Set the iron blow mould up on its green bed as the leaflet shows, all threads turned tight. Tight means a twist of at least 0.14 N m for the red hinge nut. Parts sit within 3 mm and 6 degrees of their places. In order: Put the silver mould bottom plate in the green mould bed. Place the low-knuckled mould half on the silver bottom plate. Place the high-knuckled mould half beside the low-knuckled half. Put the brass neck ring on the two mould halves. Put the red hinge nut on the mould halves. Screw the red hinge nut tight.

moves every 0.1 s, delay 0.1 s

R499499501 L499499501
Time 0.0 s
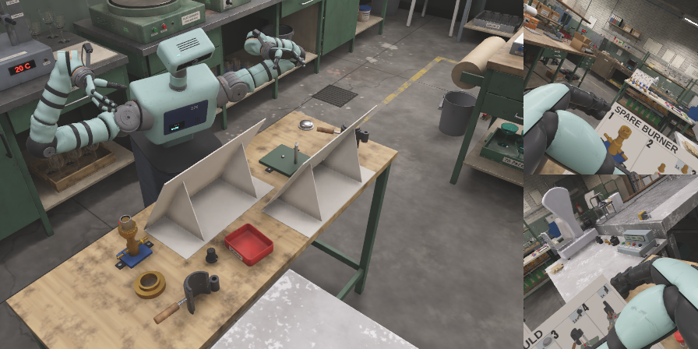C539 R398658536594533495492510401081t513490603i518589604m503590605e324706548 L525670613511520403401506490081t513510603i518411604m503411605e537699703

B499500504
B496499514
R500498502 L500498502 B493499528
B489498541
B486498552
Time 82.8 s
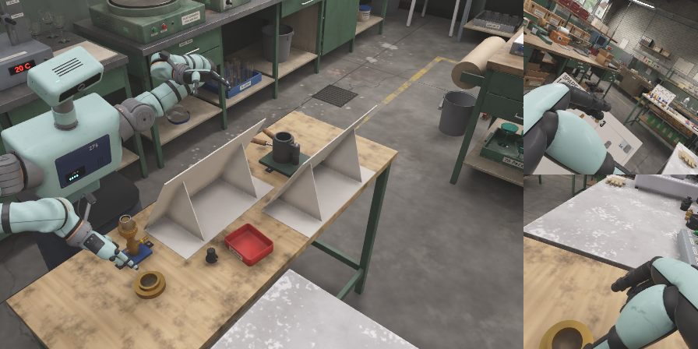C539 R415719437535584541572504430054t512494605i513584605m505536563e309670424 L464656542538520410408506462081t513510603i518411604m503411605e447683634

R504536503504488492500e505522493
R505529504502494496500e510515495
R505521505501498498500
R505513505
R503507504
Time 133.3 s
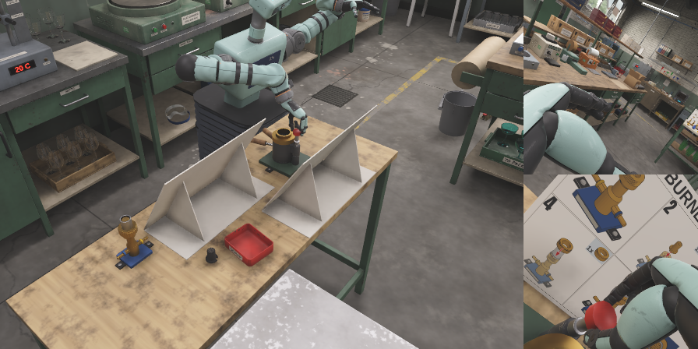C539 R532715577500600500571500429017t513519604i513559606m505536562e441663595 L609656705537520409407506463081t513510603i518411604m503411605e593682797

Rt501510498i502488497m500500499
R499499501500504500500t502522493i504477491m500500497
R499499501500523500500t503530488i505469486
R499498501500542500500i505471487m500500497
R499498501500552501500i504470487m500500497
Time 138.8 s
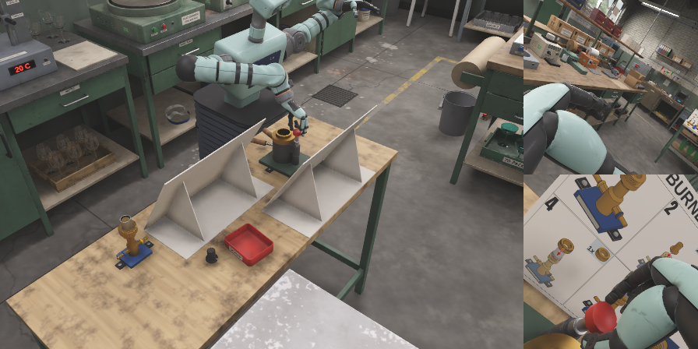C539 R532715578500600500571500430024t513514604i512564605m506537562e440663594 L609656705537520409407506463081t513510603i518411604m503411605e593682797

R499499501500501500500t500504500i500495500
R499499501t500504500i500495500
R499499501500501500500t500504500i500499500
Rt500504500
R499498501500501500500t500505499i501492498
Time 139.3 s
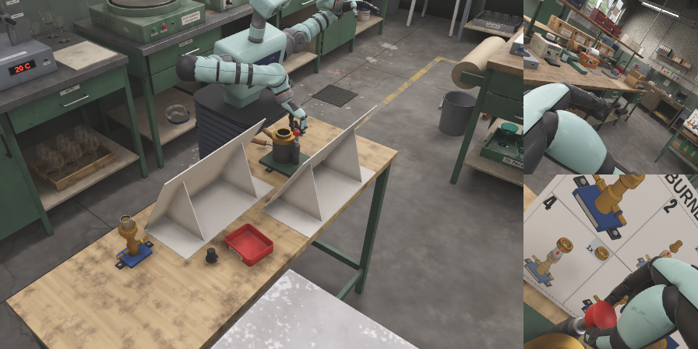C539 R532715578500600500570500429016t513520605i512560606m506537562e441663594 L609656705537520409407506463081t513510603i518411604m503411605e593682797

R499498500500505500500t501516495i503480494m500500498
R499499500500522500500t503526490i505470488m500500497
R499499501500542500500t503529488i505470487e533482502
R500499501500552500500i505470487m500500497
R500498501499554501500t503528489
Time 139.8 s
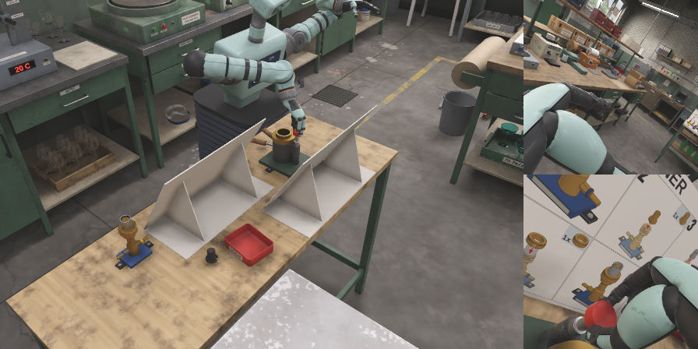C539 R532715577500600501532501405013t513522604i513558605m506537559e447659595 L609656705537520409407506463081t513510603i518411604m503411605e593682797

R500498501499555501500m500500497
R500499501499555501500
R499499501500555501500
R499498500500556500500m500500498
R499499500500555501500
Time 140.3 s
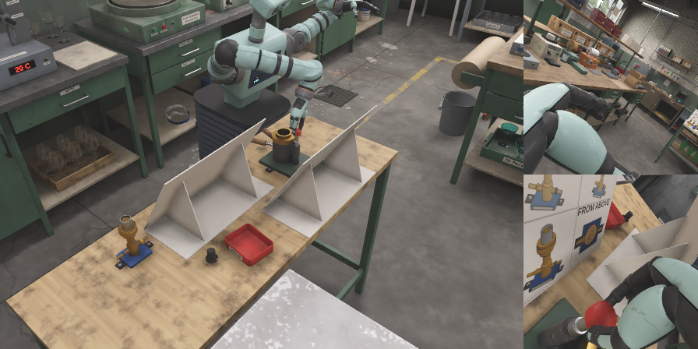C539 R532715577500600501434501425013t512522604i512557605m506537556e473652598 L609656705537520409407506463081t513510603i518411604m503411605e593682797

R500499501500555501500
R500498501500555500500m500500498
R499499501500555500500
R500499500500555500500
R500499500500555500500
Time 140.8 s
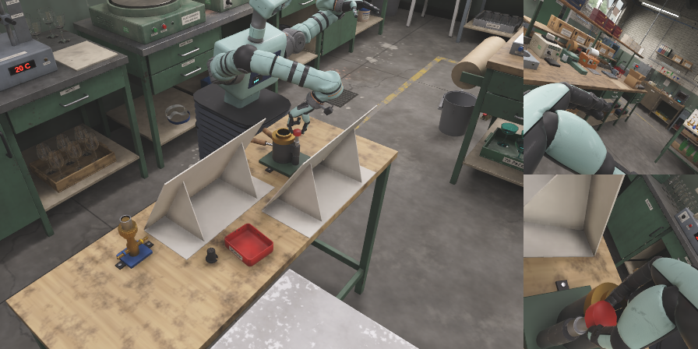C539 R532715577500600501402500522013t512522604i512558605m506537553e488657600 L609656705537520409407506463081t513510603i518411604m503411605e593682797

R499499500500554500500
R500499500500554500500
R499499500500555500500e472524479
R499499500501551500500
R500498500501532499500
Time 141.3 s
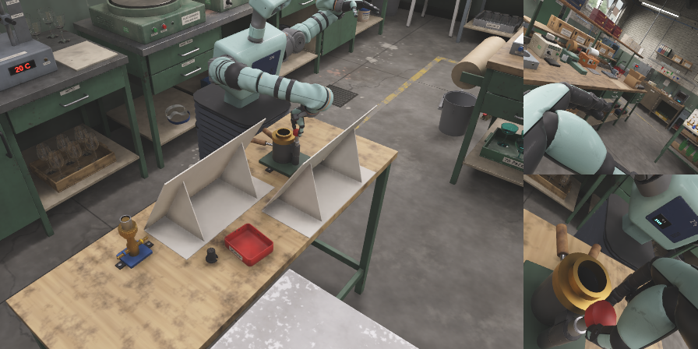C539 R532715577499600500470500595013t513522604i512558605m506537553e481669591 L609656705537520409407506463081t513510603i518411604m503411605e593682797

hold
R500498501500502499500
hold
hold
R499499501500500500500
hold
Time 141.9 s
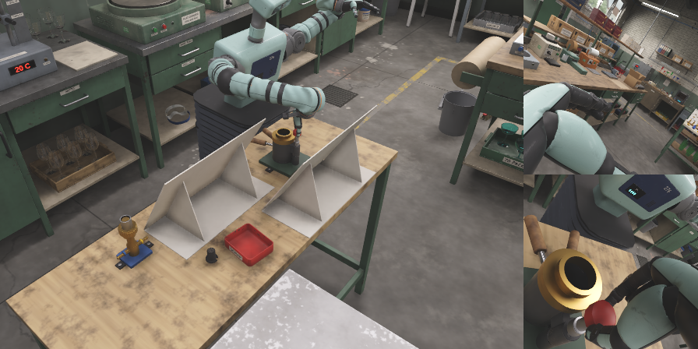C539 R532715577500600501489499599013t513522604i512558605m506537553e475672589 L609656705537520409407506463081t513510603i518411604m503411605e593682797

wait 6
Rt503526490i505471488m500501500
Rt501513496i502485496
R500498500500499499500t500499500i499500500m500499500
Ri500501500m500499500
R500499501500495499500t500498500i500501500
R500499501499476500500t500498500i501501500
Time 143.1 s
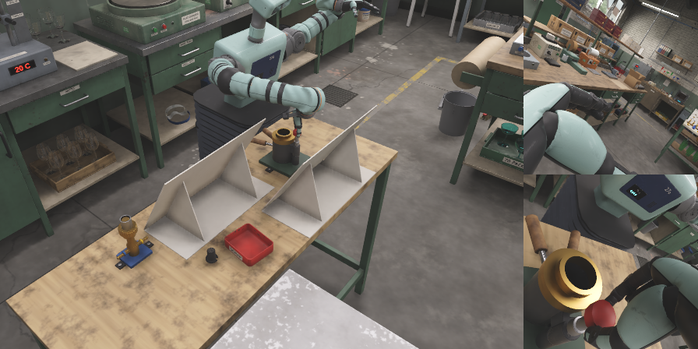C539 R532715577500600501487499599016t514520604i512560606m506537553e475672589 L609656705537520409407506463081t513510603i518411604m503411605e593682797

R499499501499457500500t500497500i500502500
R500498502499448500500t499494500i500505499m500500504
R500498502499446500500i500505499m500500505
R498498502499445500500i500503500m500500507
R497498501499444500500i500500501
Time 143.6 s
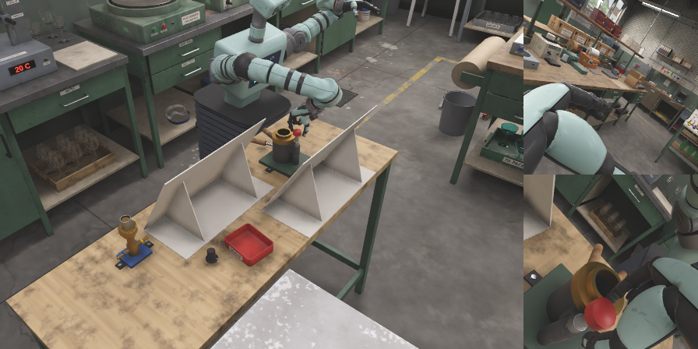C539 R533715577501600500416501555024t513515604i512566605m506537557e488663596 L609656705537520409407506463081t513510603i518411604m503411605e593682797

R497498500499445500500m500500504
R498499500499445500500
R499499500499445500500
R499498500499446500500
R498498500500446500500
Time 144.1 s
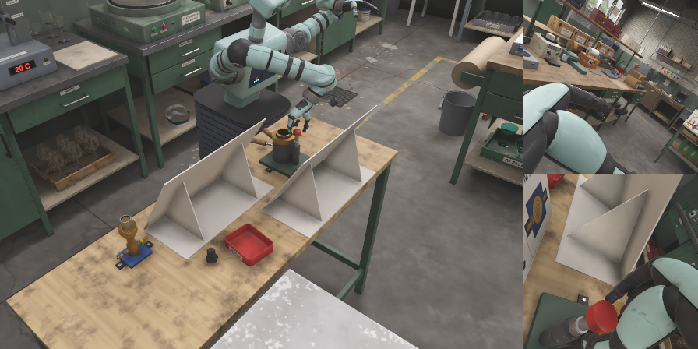C539 R532715577501600500412501452024t513514604i512565606m506536562e483653601 L609656705537520409407506463081t513510603i518411604m503411605e593682797

R498498501500446500500
R499499500500447499500
R499499500500446499500
R498498500500446500500
R498499500500446500500
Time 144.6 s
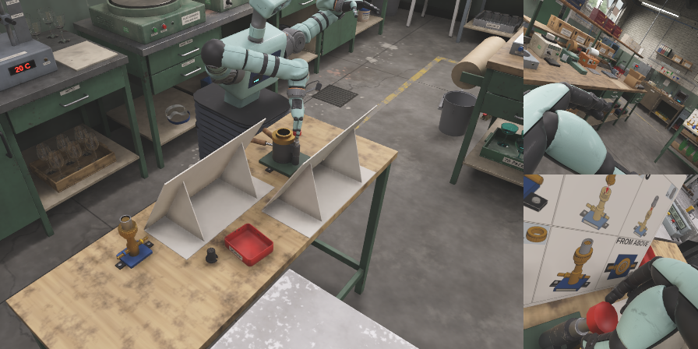C539 R532715578500600500499500400024t513514604i512565606m506536562e462652597 L609656705537520409407506463081t513510603i518411604m503411605e593682797

R498499500501446499500
R498498499501450499500
R498498499500470499500
R499499499
R500499500501499499500
